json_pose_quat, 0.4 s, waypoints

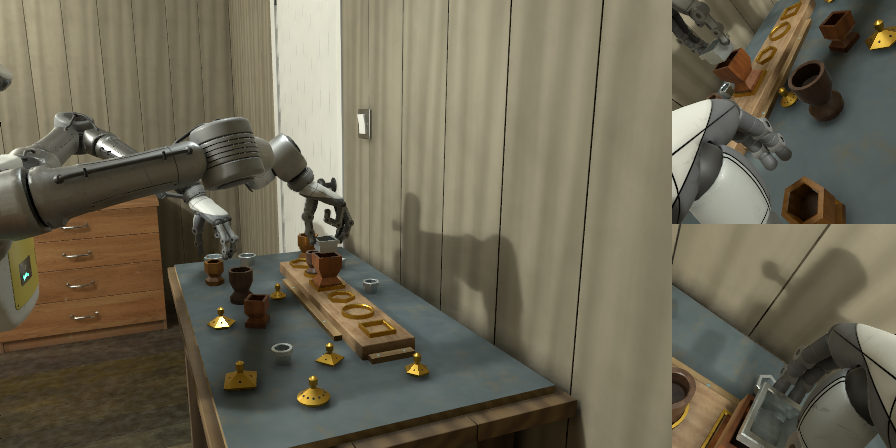R 747 101 987, 0 0 -100, 100 -1 0, 49, tips 13 17 134, 26 81 135, 6 82 135, -11 47 61. L 505 318 924, 0 0 -100, -69 72 0, 75, tips 11 -5 134, 26 -96 136, 7 -96 135, -11 -44 71. Base. Camera 335 -1102 1295, 33 92 -21, 94 -35 -1
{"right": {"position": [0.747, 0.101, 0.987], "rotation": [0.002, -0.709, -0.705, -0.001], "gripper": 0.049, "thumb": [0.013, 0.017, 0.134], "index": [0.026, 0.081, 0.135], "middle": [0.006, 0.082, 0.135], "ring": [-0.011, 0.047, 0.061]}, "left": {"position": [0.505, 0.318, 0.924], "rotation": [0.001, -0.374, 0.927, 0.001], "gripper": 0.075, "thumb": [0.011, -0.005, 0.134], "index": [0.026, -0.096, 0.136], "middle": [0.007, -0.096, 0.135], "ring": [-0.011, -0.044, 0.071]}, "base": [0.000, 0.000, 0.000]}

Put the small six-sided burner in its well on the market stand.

{"right": {"position": [0.749, 0.099, 0.987], "gripper": 0.034, "thumb": [0.016, 0.026, 0.133], "index": [0.026, 0.077, 0.135], "middle": [0.007, 0.077, 0.134]}, "left": {"position": [0.505, 0.317, 0.924], "rotation": [0.000, -0.375, 0.927, 0.002], "thumb": [0.012, -0.005, 0.134]}}
